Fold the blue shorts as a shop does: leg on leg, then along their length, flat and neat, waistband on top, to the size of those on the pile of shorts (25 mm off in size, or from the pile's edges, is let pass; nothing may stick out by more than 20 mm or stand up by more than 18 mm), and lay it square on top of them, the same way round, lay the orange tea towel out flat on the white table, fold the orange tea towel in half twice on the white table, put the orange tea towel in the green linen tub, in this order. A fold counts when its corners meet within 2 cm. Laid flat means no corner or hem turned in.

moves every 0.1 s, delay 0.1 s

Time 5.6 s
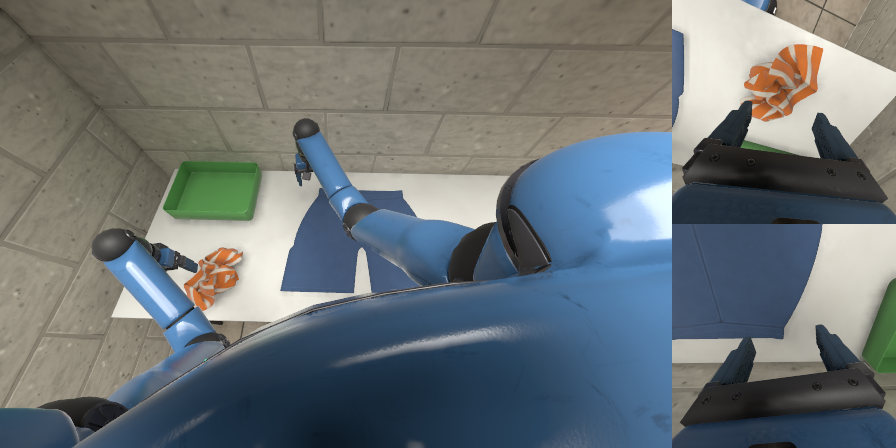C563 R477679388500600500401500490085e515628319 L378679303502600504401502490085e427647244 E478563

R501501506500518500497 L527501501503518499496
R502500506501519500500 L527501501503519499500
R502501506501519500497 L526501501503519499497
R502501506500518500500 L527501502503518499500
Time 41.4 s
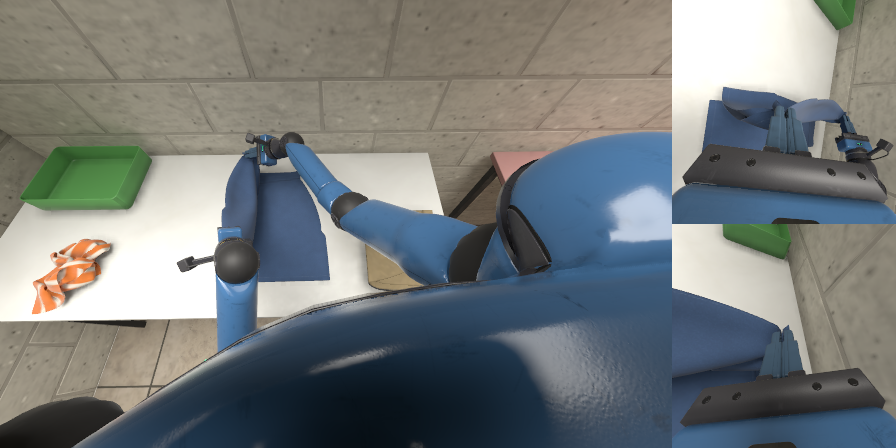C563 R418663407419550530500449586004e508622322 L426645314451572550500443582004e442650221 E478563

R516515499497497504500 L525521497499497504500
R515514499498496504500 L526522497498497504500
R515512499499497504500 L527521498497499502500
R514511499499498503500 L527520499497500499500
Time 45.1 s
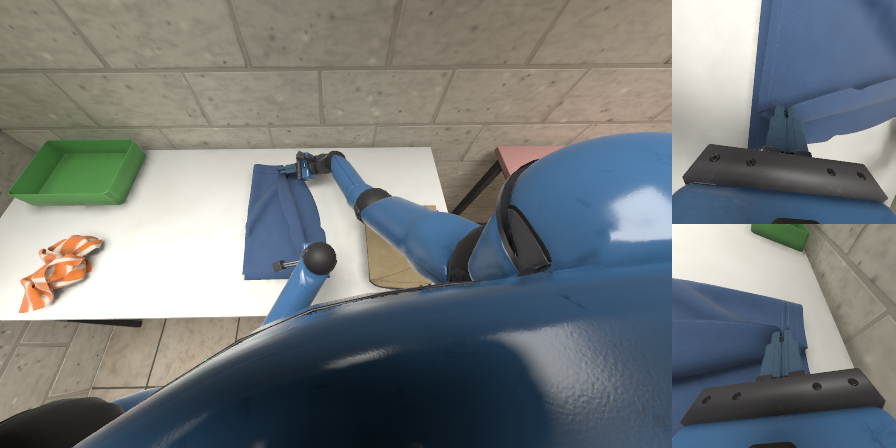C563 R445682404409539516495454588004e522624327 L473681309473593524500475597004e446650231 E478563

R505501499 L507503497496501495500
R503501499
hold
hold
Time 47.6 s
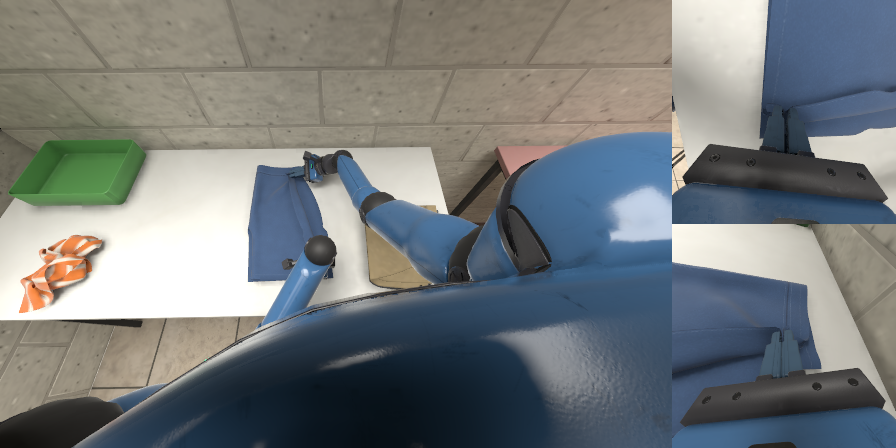C563 R453687404413548513493463593004e525626326 L483689307491599510500490600014e448649235 E478563

R501500510500500500536 L501501492497500497528
R502501507500501499500 L503501495498500495500
R505501502500501498500 L505500498499500494500
R508501499500501497500 L509500499500501493500
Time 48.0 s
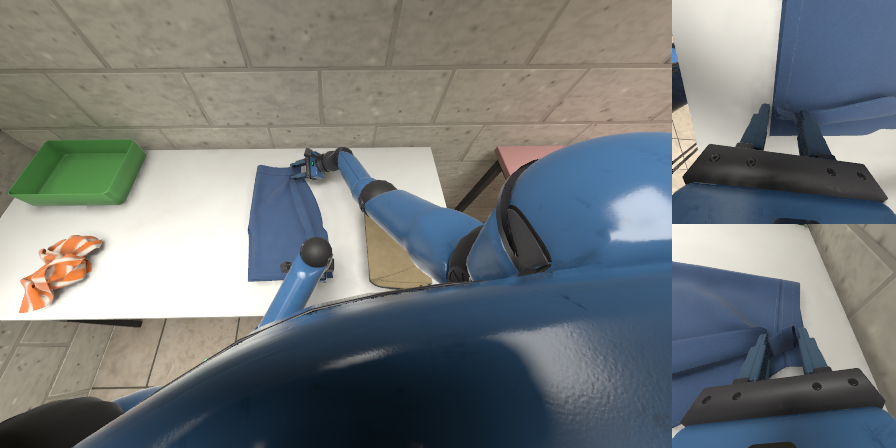C563 R455687407414549514494463593040e525621331 L484690304497600506500494600041e447649233 E478563

R511500500500501497500 L513500499500501493500
R514500500500501497500 L515500499500500492500
R516500501500501497500 L516500500500500492500
R514500500500500497500 L514500500500501492500
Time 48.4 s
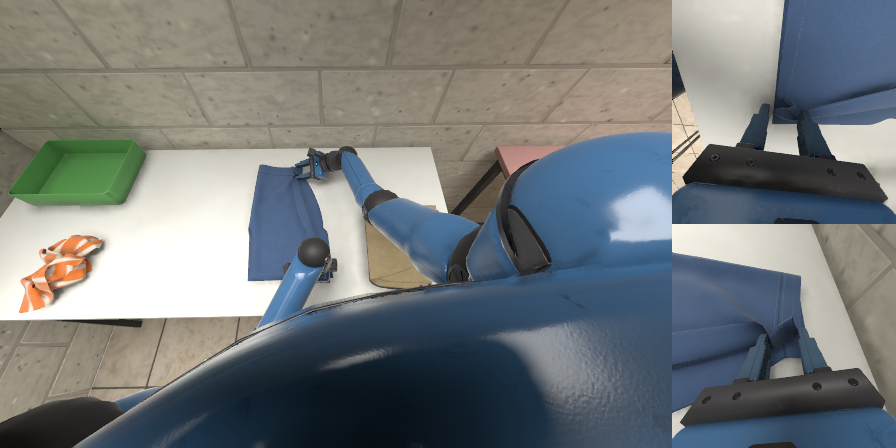C563 R460687407416553515493463593040e527626327 L490690303508599506500494600041e446650232 E478563

R512499500500500497500 L512499500500501492500
R510499499500501497500 L508498500501500494500
R508497499500502496500 L505497501502500497500
R507496499500501496500 L504496501503501498500
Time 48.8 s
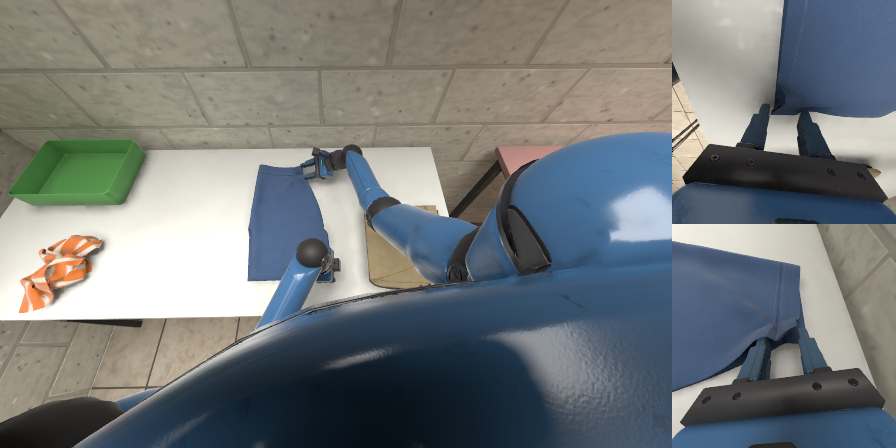C563 R465687407419557516493464593040e530629324 L495689303518598507500493600041e446650232 E478563

R507494499500501496500 L503494501504501498500
R507492499500501496500 L503491501504500498500
R506490499500501496500 L503489501504500498500
R505489499500501496500 L502488501503500498500
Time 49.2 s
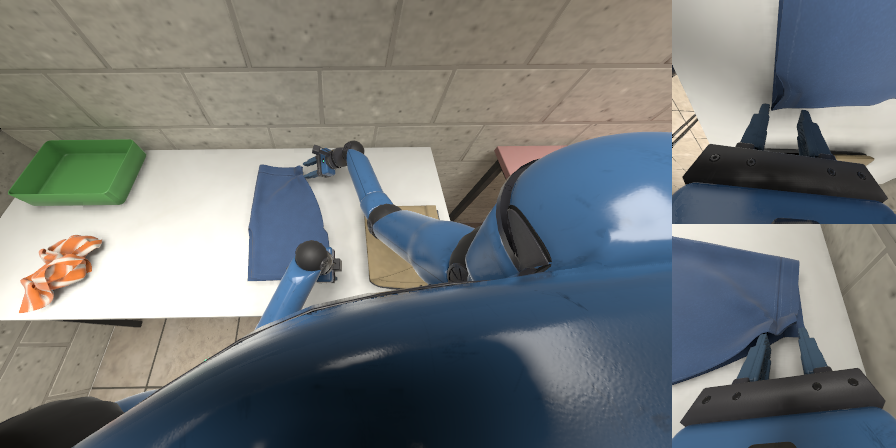C563 R468684406423562517492464593040e531632320 L496686304521597513501487599041e445650230 E478563

R504488498500501495500 L501487501503500498500
R504487498500501496500 L501487501503500499500
R503488498500501497500 L501487501503500499500
R502491499500501497500 L501489502503500499500
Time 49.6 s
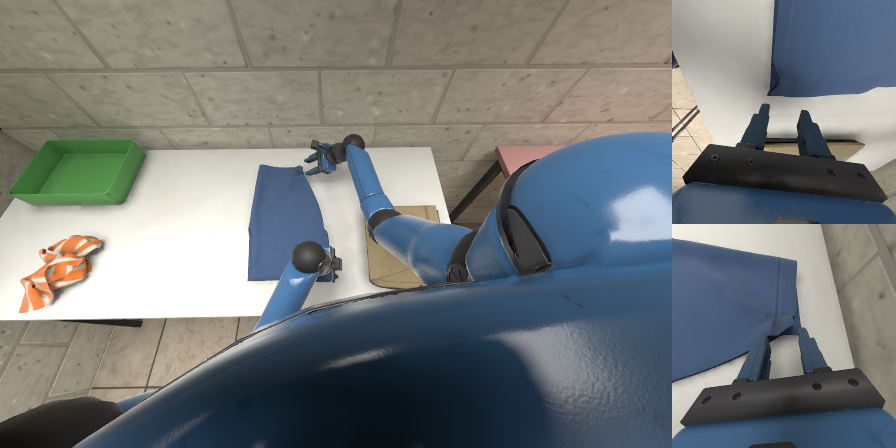C563 R470678406428566518491465593040e531634318 L497680305523596517501482598041e445650229 E478563

R501493499 L500492501
R500496499500500499500
hold
hold
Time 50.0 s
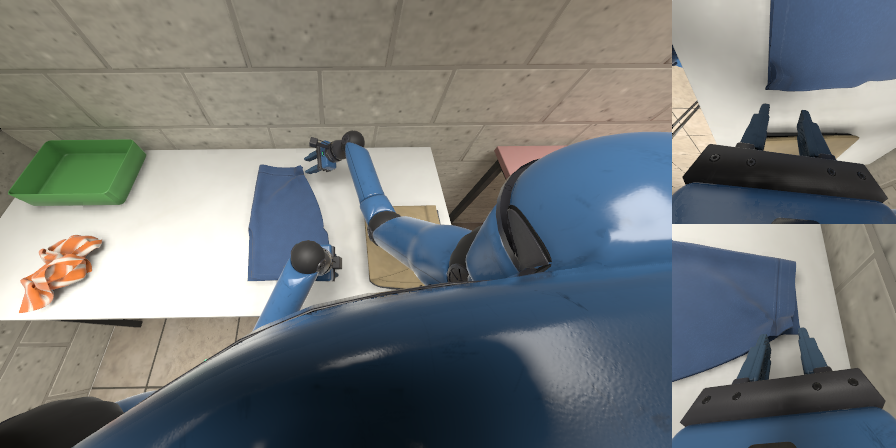C563 R470676405430568519491465593040e531634317 L497677305524595519501480598041e445650229 E478563

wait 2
R498499501498503499497
R496498503495507499500
R493497504493510498500
R491498504492512497500
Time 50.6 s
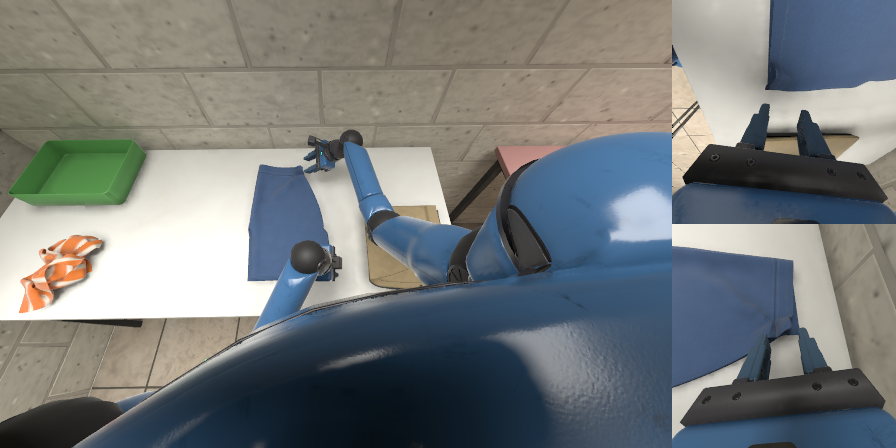C563 R469676406431570520496468595040e530634317 L497678305524595519501480598041e444650229 E478563

R490499504491513497490
R490499504491513498485
R491499504491513498500
R490499503491513497496
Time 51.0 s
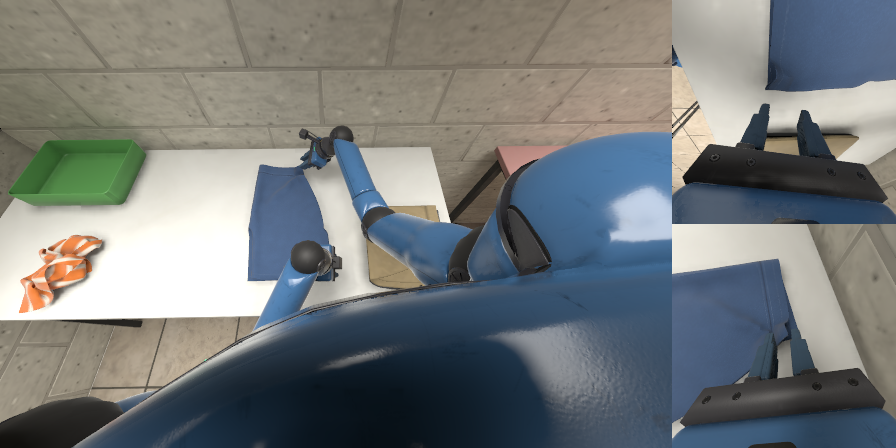C563 R465675408438575523513482597022e527632319 L497678305524595519501480598041e445650229 E478563

R489500503492513497500
R489500503492513497495
R489500503491513497500
R488500503492512498500
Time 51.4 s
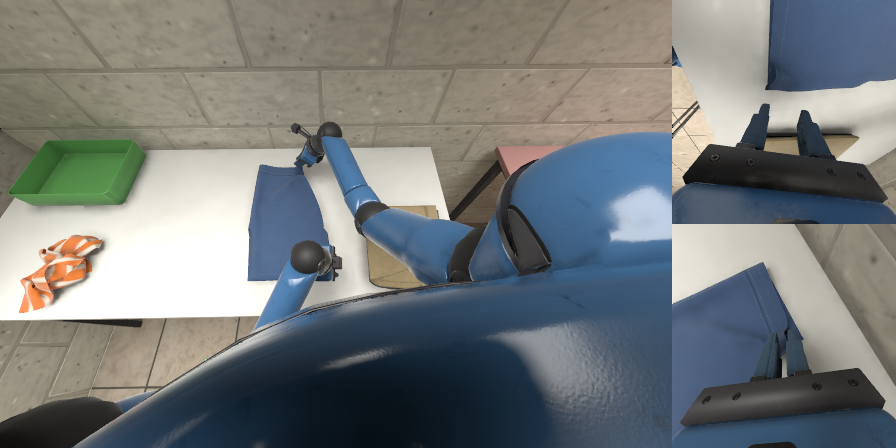C563 R461675409446581524532494595013e522629321 L497678305524595519501480598041e445650229 E478563

R487503502495507498500
R484506502
R483509502500500500500
R484512502
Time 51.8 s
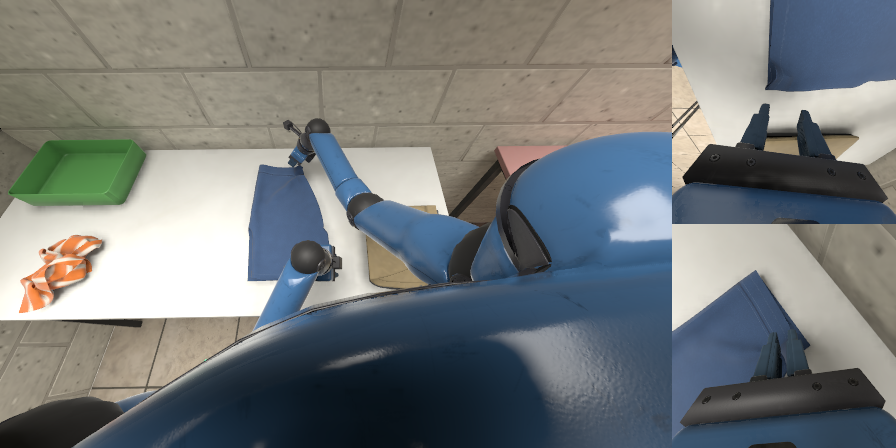C563 R454677410451584523542500591013e517624325 L497678305524595519501480598041e445650229 E478563

R489514502
R495516502
R499517501
R502518500
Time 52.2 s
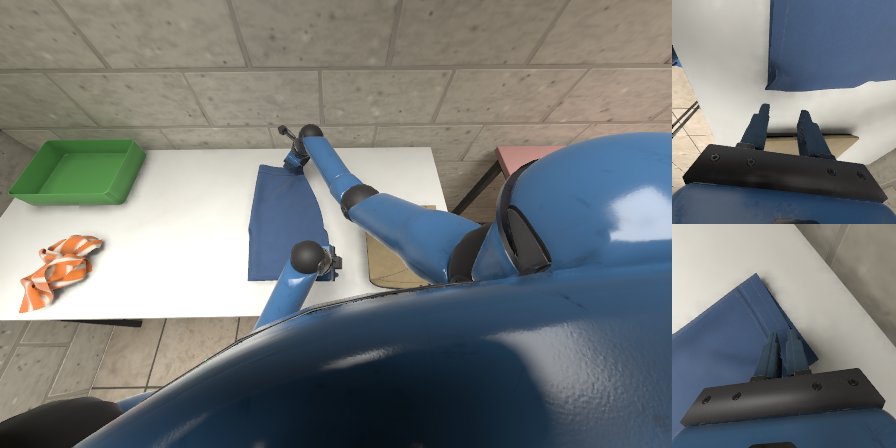C563 R449683412451584523542500591013e513620328 L497678305524595519501480598041e445650229 E478563

R506512501
R510505501
R514503500
R515501500
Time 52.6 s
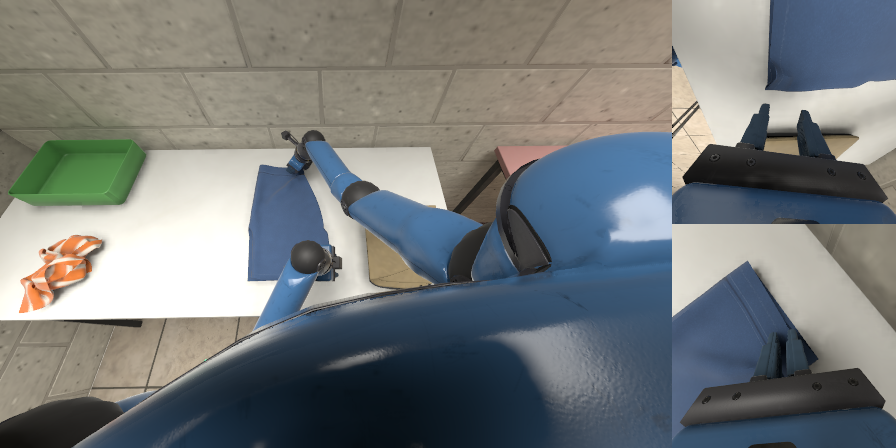C563 R452689412450584523542500591013e514619328 L497678305524595519501480598041e445650229 E478563

R515500500
R513500500
R507500500
hold
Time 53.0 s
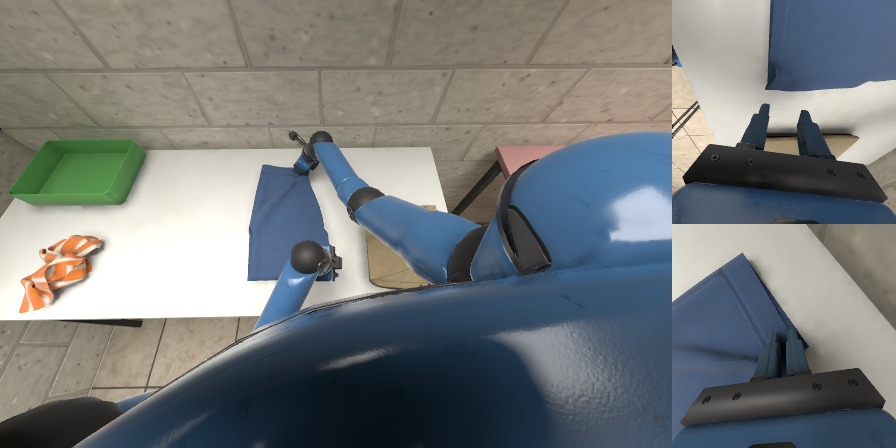C563 R458689412450584523542500591013e518623327 L497678305524595519501480598041e445650229 E478563

hold
hold
R500501500
R500502500
R500504500
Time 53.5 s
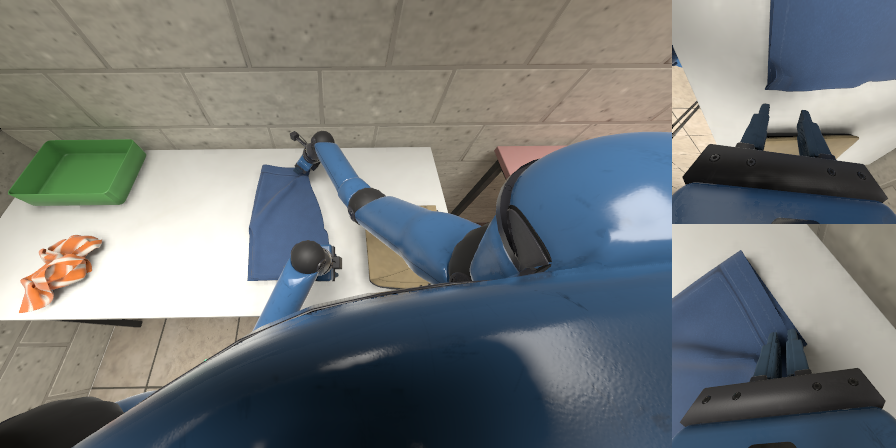C563 R458689412450584523542500591013e518623327 L497678305524595519501480598041e445650229 E478563

R500505499
R500505499
R500506500
L500500501
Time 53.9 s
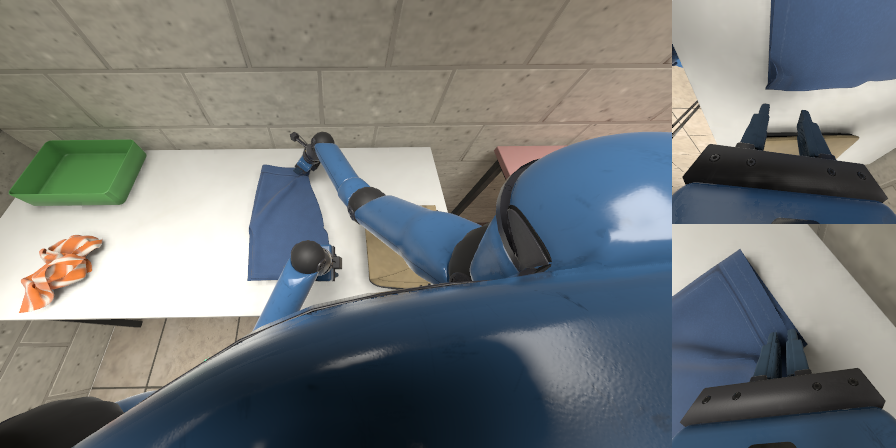C563 R458690412450584523542500591013e518623327 L497678305524595519501480598041e444650230 E478563

R501505499
hold
hold
hold
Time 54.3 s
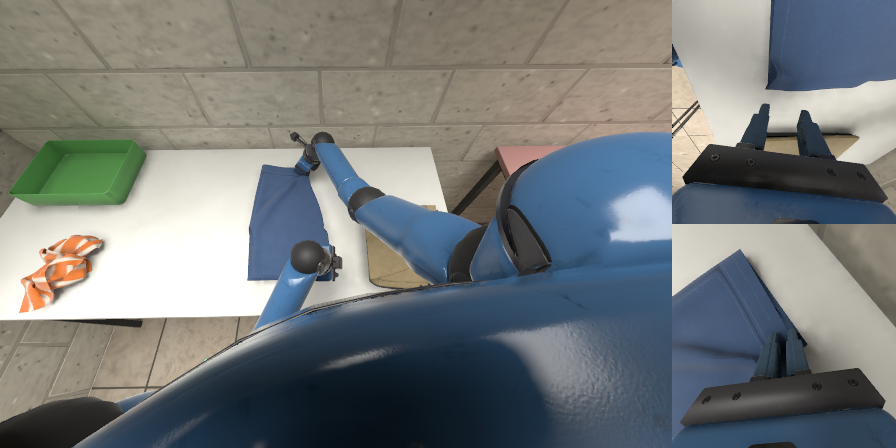C563 R458690412450584523542500591013e518623327 L497678305524595519501480598041e445650230 E478563

hold
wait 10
R506497497500500499511
R513488494500500499522
R515482494
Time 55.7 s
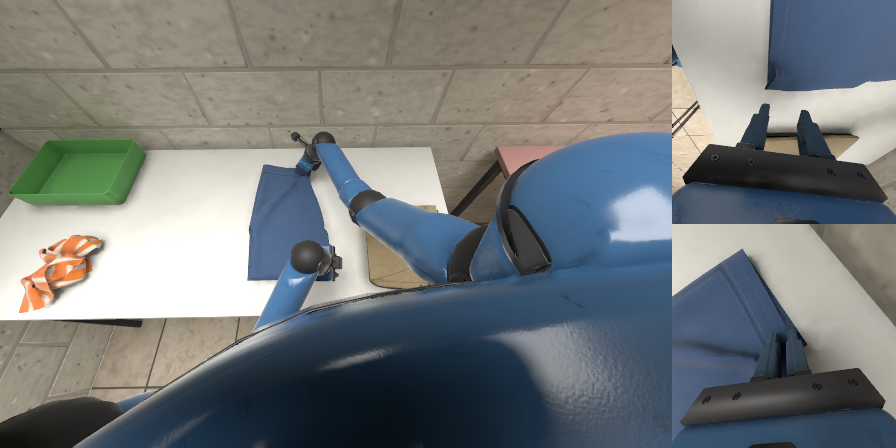C563 R460688411451584523542500591013e519624326 L497678305524595519501480598041e445650229 E478563

R515480493500500500534
R514481493
R513483494
R508489497
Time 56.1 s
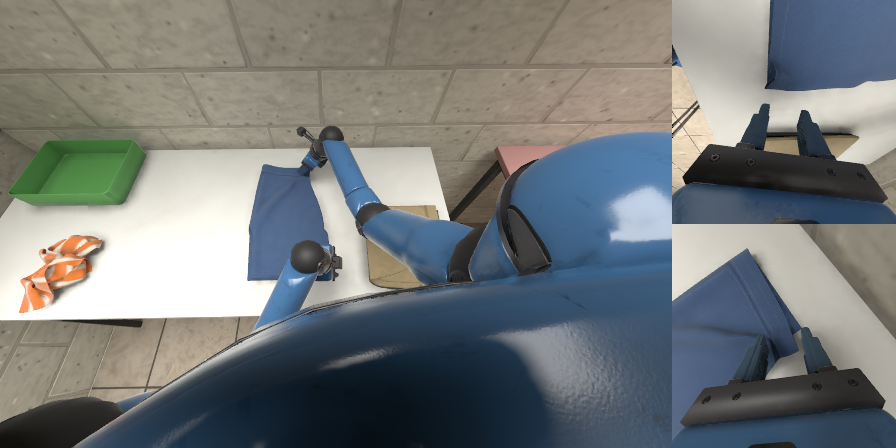C563 R467680408451584523542500591047e523630320 L497677305524595519501480598041e444650230 E478563

hold
hold
hold
hold
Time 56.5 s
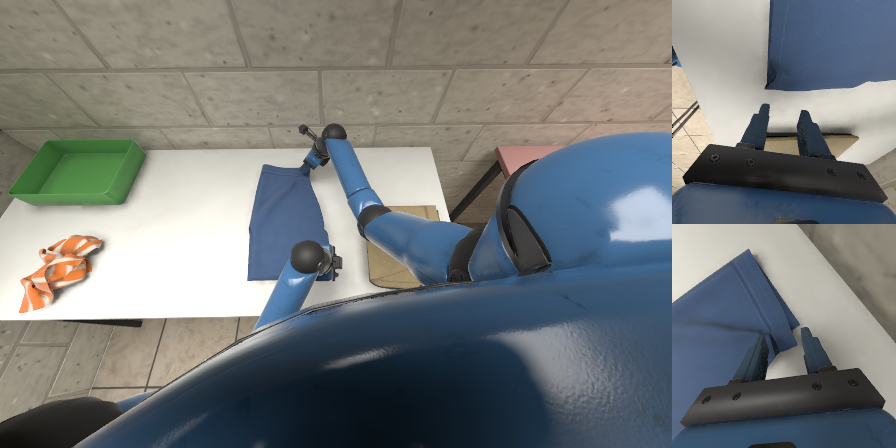C563 R468678408451584523542500591047e524631319 L497677305524595519501480598041e445650229 E478563

hold
hold
R499499500
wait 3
R503498499501496498500 L496498501500497499500
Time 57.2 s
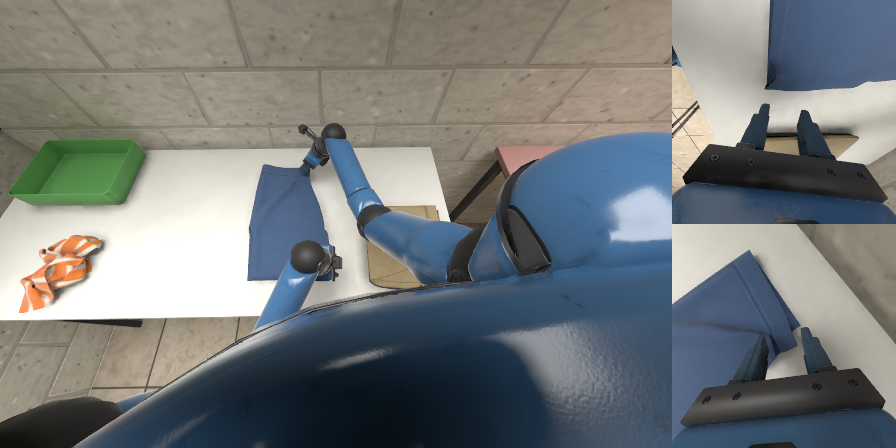C563 R468678408451584523542500591047e524631319 L497678305524595519501480598041e445650229 E478563

R506496498503492496503 L490496503499492499503
R508494498505489494500 L486495506498488499500
R510494497506486493504 L483495507497487499506
R510494497506485493500 L482494507497486499500
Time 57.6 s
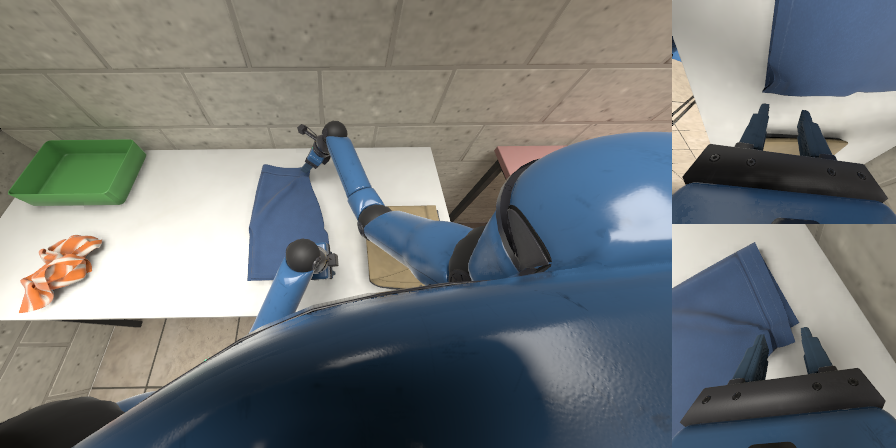C563 R470677407453586522532494594047e524631319 L493676306523595520490482598044e444650229 E478563

R510494496505485493500 L482494507498485499500
R510494496505484493500 L482495507497485499500
R510494496506484493503 L482496507497485499505
R509495495506485493500 L483495508497485500500
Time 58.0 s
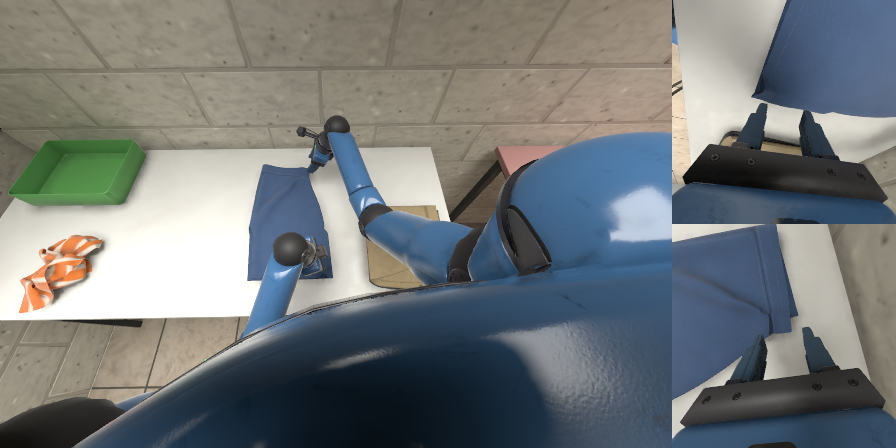C563 R474674406458589519508483598051e525631319 L485674310520596521468487594047e444650230 E478563

R509496494506485493500 L483496508497485500500
R508496494506485494500 L483496508498486499500
R508496493505485494504 L483496508498486499504
R508496493506485493500 L483497508497485499500
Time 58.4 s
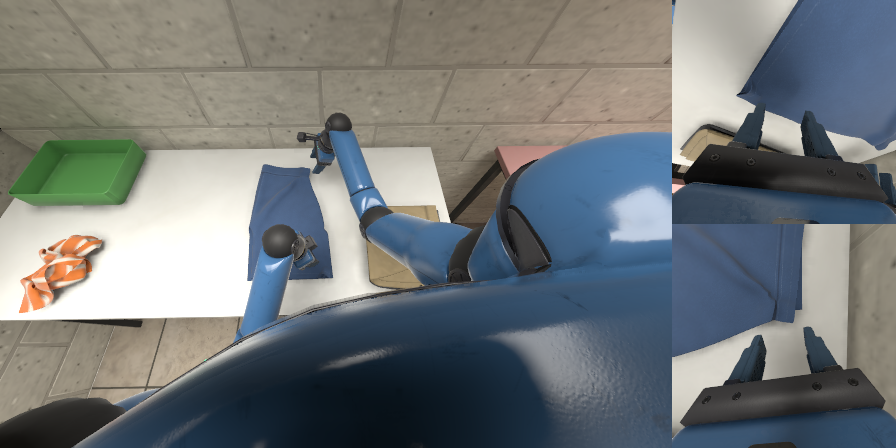C563 R478672403462591518482474595054e526632318 L477672313517596521447491584052e445650232 E478563

R507497493506485493500 L483498508497485499503
R506498493506485493500 L483498508497485499500
R506498493506485493503 L483498509497485499500
R505498493505485493500 L483498509498486499500
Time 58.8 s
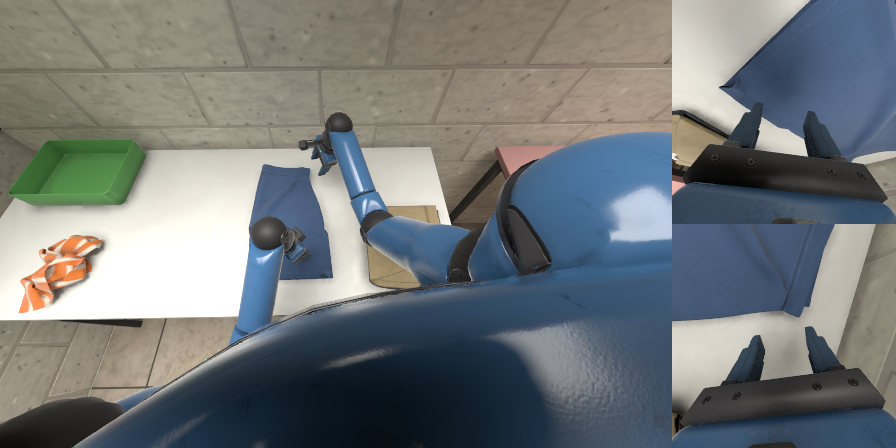C563 R482671400468593519458469585058e526634316 L470671317514597520429496570059e445649235 E478563

R504498493505485493500 L483498508498486500504
R503499492505485493500 L483499509497485500500
R503500491504485493500 L484500510497485500500
R503501491503484494500 L483500510498485500500
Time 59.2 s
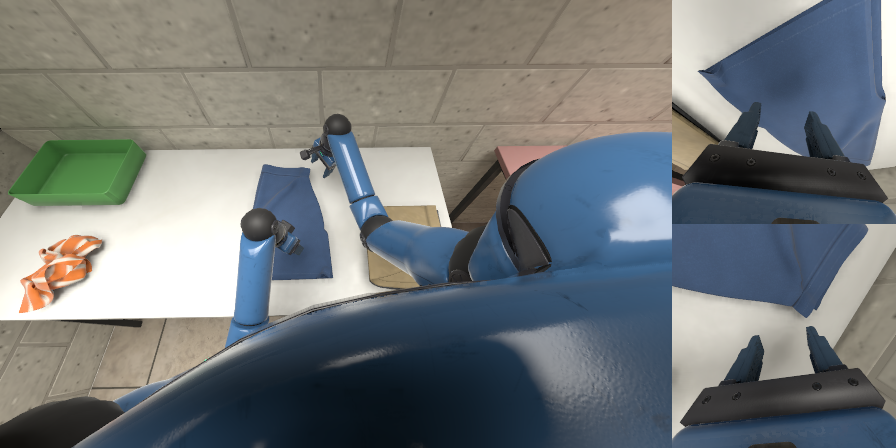C563 R484670397474595519436468570061e526635313 L462670321511598519415499553063e445649240 E478563

R503501489501483494500 L482500510499485500500
R503501487500483494500 L481501511498485500500
R503501486500484494500 L481501512498485500500
R503501486501484494500 L481501512498485500500
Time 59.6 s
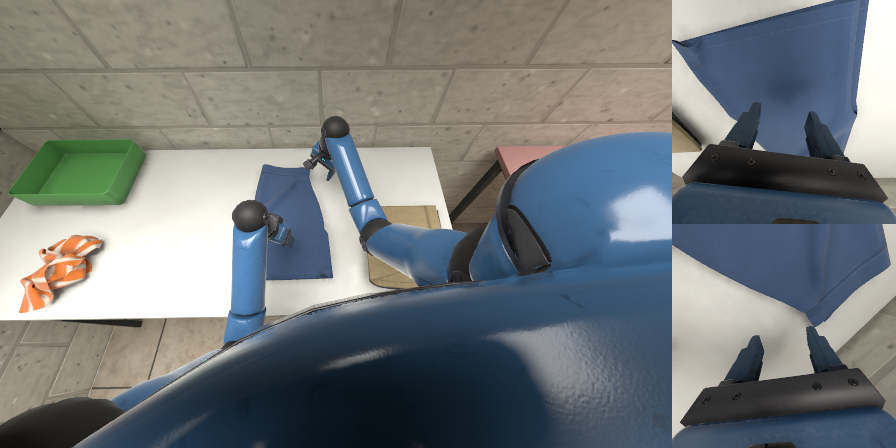C563 R485670392478596516418473550061e526636311 L454671326507598518405501532063e444648244 E478563

R502502485501483494500 L481501512498485500500
R502502484500483494500 L481501513499485501500
R503502483500484494500 L481502513499485501500
R503502483500484494500 L482502513498485500500
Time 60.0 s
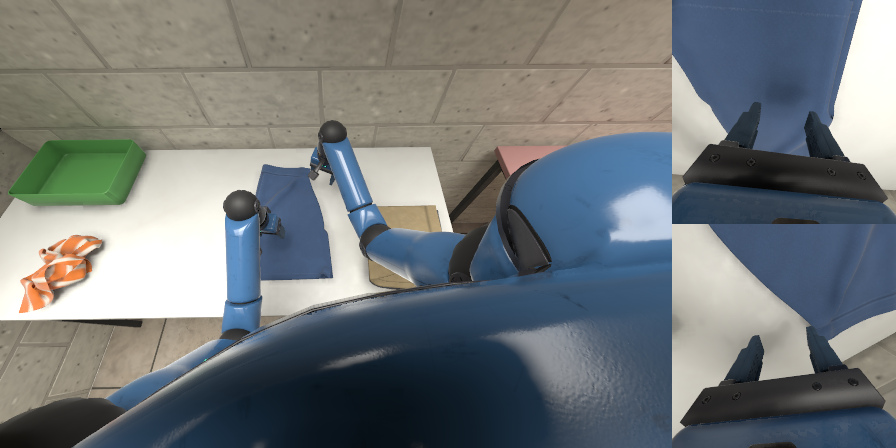C563 R486671385483598512406481527061e526638308 L446671332503599516400501509063e443647250 E478563

R502502483501484495500 L483502512498485500500
R502502484501484495500 L484501511499485500500
R502503484500483494500 L485502511499485500500
R502502484500483494500 L486502511498485500500
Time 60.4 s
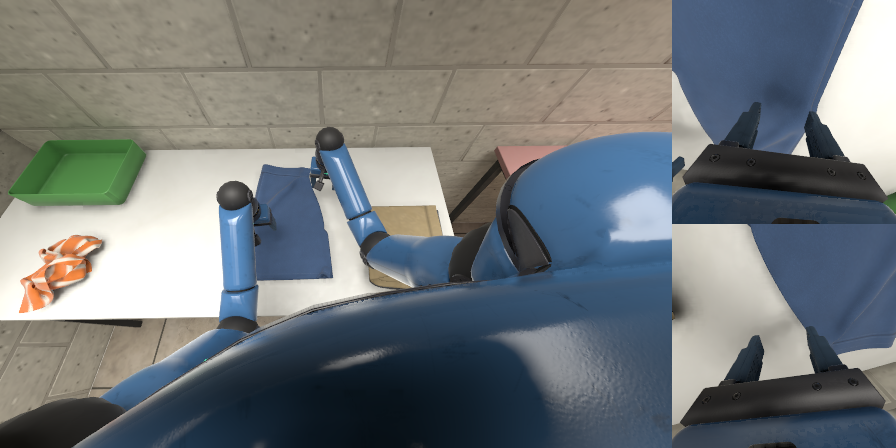C563 R487672378489599510401489502061e526640304 L438672337499599513401501485063e442645256 E478563

R502502485501484494500 L487502510498485500500
R502503486501484494500 L489502509498485501500
R501503487501483494500 L491502508499485501500
R501503488500483495500 L493502506499485500500
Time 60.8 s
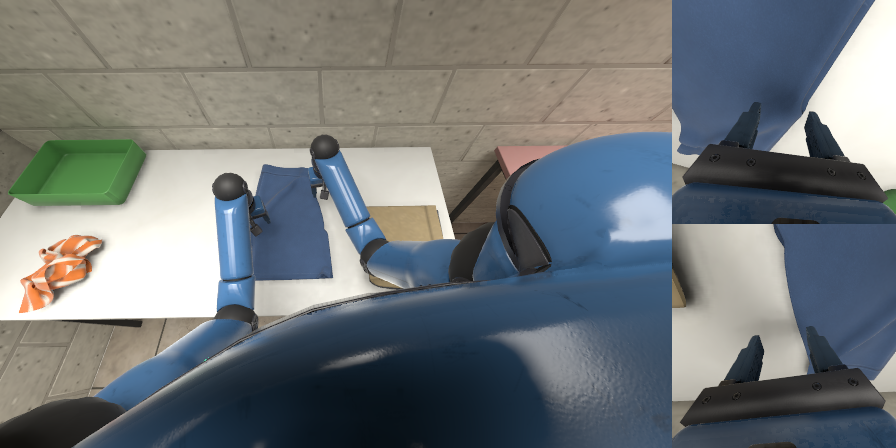C563 R488673371496599509403498477061e526642300 L432674342496599510407500462063e440643261 E478563

R500502488499483496500 L494502505499485499500
R500502489499483498500 L495502505499484499500
R499503490499483499500 L496503505499484499500
R498503490499483499500 L496503505500485499500
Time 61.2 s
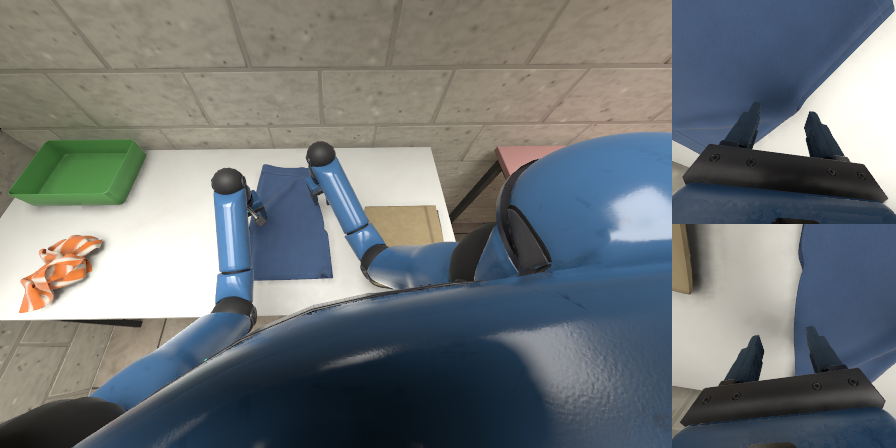C563 R488675366499600508412503452061e526643296 L429675344495600507419500441063e439641265 E478563

R498503490499482499500 L496503505500485499500
R497504490499482500500 L496503505499484499500
R497504490498483500500 L496503505499484499500
R497504490498483499500 L497504505500485499500
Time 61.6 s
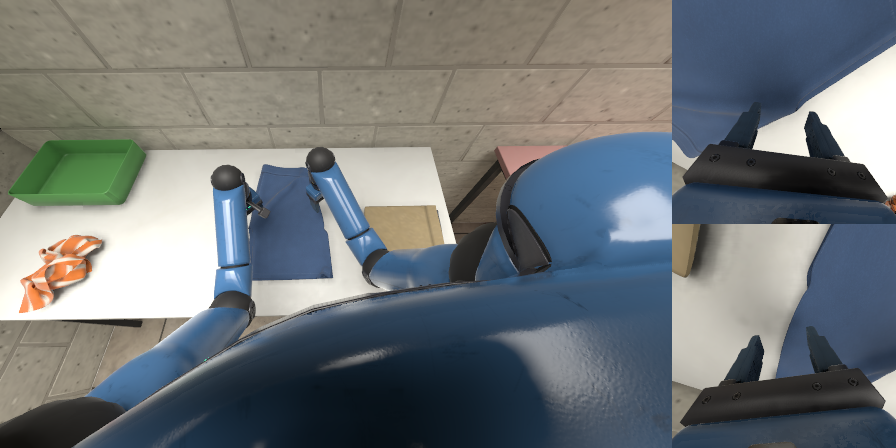C563 R487676362498600507429503430061e527644294 L427676347495600504436500423063e439640268 E478563

R496504491499483499500 L497504504500485499500
R496504491499482499500 L497504503500485499500
R496504491499482499500 L498504503499485498500
R495504492499483499500 L498504503499484498500
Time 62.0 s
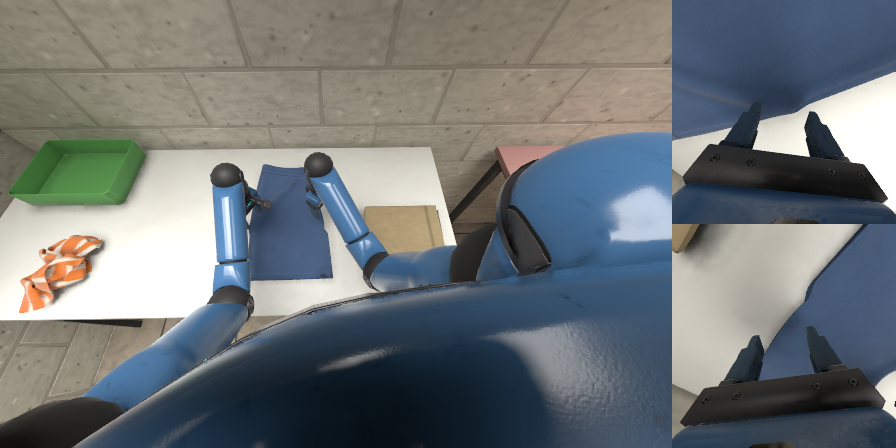C563 R485678358498600504451503413061e527645292 L426678349496600503455501411063e438639270 E478563

R495504492499483499500 L498504503500484499500
R495505492499482499500 L499505503500485499500
R495505493499483500500 L499505502500485499500
R495504494499484500500 L499504501499486499500
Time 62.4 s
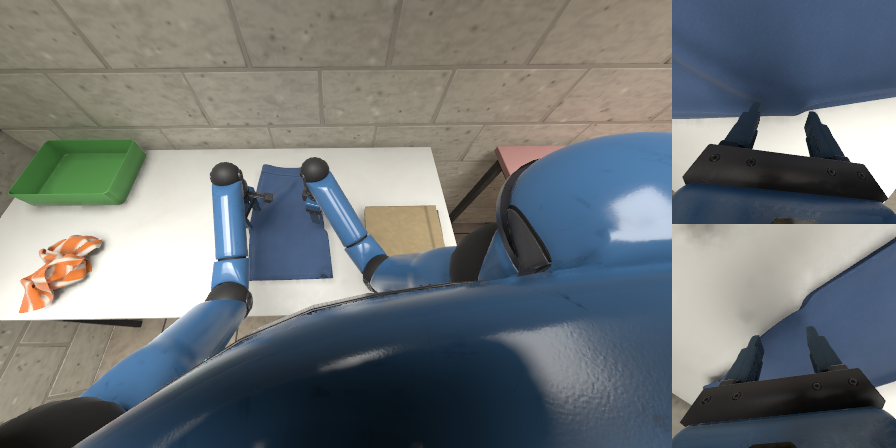C563 R483680354499600502476502403061e527645290 L425680350498600501478501402063e437638272 E478563

R495504494499486499500 L500503501499488499500
R496503496499489499500 L500502501500490499500
R497502497499492500500 L500502500500492500500
R498501498500495500500 L500502499500496500500
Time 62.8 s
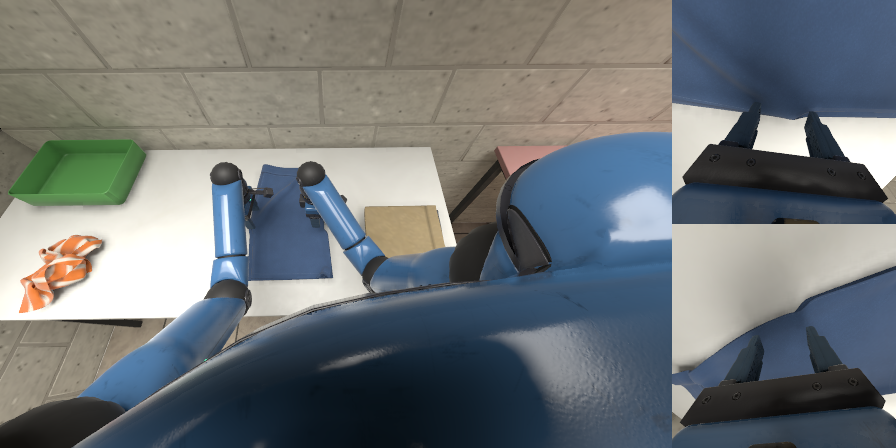C563 R481682352500600500497500400061e527645290 L425682351499600500497500400063e437637273 E478563

hold
L500499500
hold
hold
